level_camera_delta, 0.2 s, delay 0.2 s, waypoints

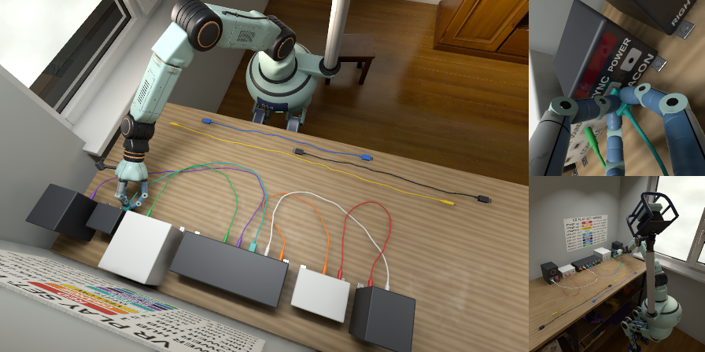R -491 820 283, -26 57 -78, 18 82 54, 6, tips 0 -4 140, 14 4 144, -14 5 144. Base. Camera 1649, -5 91 41, 100 6 0

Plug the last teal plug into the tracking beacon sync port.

R496501490500501499509t500501500i463491471m537490471 B500500500
